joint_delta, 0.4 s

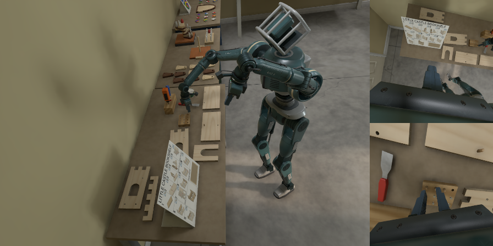R joints 83 48 -114 60 102 -62 16, 535 -419 94, 0 1 -100, 10 100 1, 24. L joints 137 27 -112 39 125 -100 -19, 565 273 653, 33 -22 -92, -56 -83 -1, 0. Torso joints 497. Base. Camera 985 1047 1386, -19 -71 -68, -90 41 -17

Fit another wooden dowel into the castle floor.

R492493510455509488483500 B500500500
